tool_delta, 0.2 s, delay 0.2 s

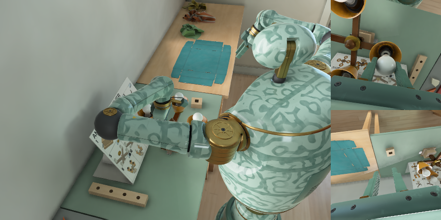R 345 721 1249, -47 88 7, -14 0 -99, 31. L -30 821 838, 0 100 0, -28 0 -96, 42. Base. Camera 1047, -2 66 76, 100 3 0

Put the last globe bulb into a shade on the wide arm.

R500500500 L500500510500500500490 B500500500
